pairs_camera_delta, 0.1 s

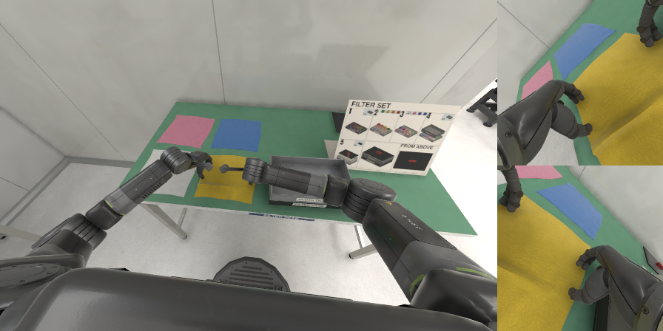R 12 48 732, 0 60 80, 7 -80 60, 49, tips 15 15 124, 24 79 125, 6 79 125, -10 40 66, -21 39 59. L -195 22 752, 0 60 80, -24 78 -58, 53, tips 15 -12 125, 24 -80 126, 6 -80 125, -9 -40 66, -21 -39 59. Base. Head 6 52. Camera 630, 0 -61 -79

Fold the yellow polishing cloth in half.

R: position x=+0 y=-2 z=+0 rotation rx=+0.2 ry=-0.7 rz=-0.5 grip=-1 thumb thumb_x=+0 thumb_y=-1 thumb_z=+0 index index_x=+0 index_y=+0 index_z=+0 middle middle_x=+0 middle_y=+0 middle_z=+0 ring ring_x=+0 ring_y=+0 ring_z=+0 little little_x=+0 little_y=+0 little_z=+0 | L: position x=+0 y=+1 z=-3 rotation rx=+0.3 ry=-0.5 rz=-0.7 grip=-10 thumb thumb_x=+0 thumb_y=-6 thumb_z=-1 index index_x=+0 index_y=+2 index_z=-1 middle middle_x=+0 middle_y=+2 middle_z=-1 ring ring_x=+0 ring_y=+0 ring_z=+0 little little_x=+0 little_y=+0 little_z=+0 | base forward=+0 left=+0 turn_left=+0.0 | head pan=+0.2 tilt=-0.1
